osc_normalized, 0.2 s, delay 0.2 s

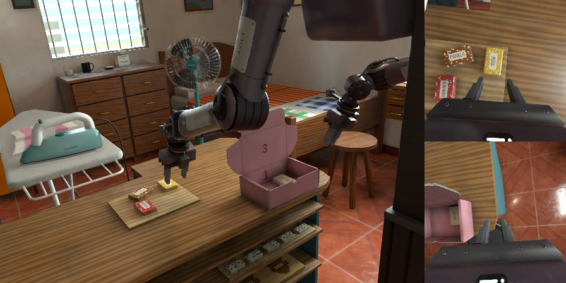R 340 -245 111, 34 17 -93, 0 -98 -18, 24. L 559 248 63, 37 2 -93, 4 -100 0, 52. Base. Camera -380 659 553, 80 -48 -35, -54 -84 -9

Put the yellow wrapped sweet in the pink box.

[0.002, 0.000, -0.001, 0.000, 0.000, 0.000, 0.56, 0.020, 0.001, -0.005, 0.000, 0.000, 0.000, 0.06, 0.000, 0.000, 0.000]
